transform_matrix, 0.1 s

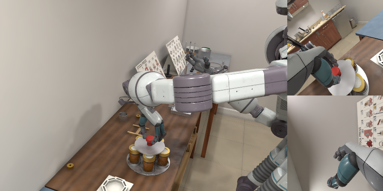R 497 -283 388, 24 66 71, 94 -35 1, 80, tips 21 7 153, 33 108 155, 9 108 155. L 584 283 137, 0 -2 -100, 98 -19 0, 32, tips 22 -32 153, 34 -83 154, 9 -85 154. Base. Camera 307 1305 862, 27 -86 -43, -94 -33 7
right matrix: -0.256 0.936 0.242 0.497 -0.661 -0.352 0.663 -0.283 0.706 0.010 0.708 0.388; gripper: 0.080; thumb: 0.021 0.007 0.153; index: 0.033 0.108 0.155; middle: 0.009 0.108 0.155
left matrix: 0.189 0.982 0.000 0.584 0.982 -0.189 -0.016 0.283 -0.016 0.003 -1.000 0.137; gripper: 0.032; thumb: 0.022 -0.032 0.153; index: 0.034 -0.083 0.154; middle: 0.009 -0.085 0.154
base: 0.000 0.000 0.000

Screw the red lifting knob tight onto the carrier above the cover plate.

right matrix: -0.256 0.936 0.242 0.497 -0.660 -0.352 0.664 -0.283 0.706 0.010 0.708 0.388; index: 0.034 0.108 0.154; middle: 0.009 0.109 0.155
left matrix: 0.521 0.854 -0.002 0.584 0.854 -0.521 -0.007 0.281 -0.007 0.001 -1.000 0.137; gripper: 0.017; thumb: 0.022 -0.045 0.150; index: 0.033 -0.078 0.153; middle: 0.009 -0.079 0.152
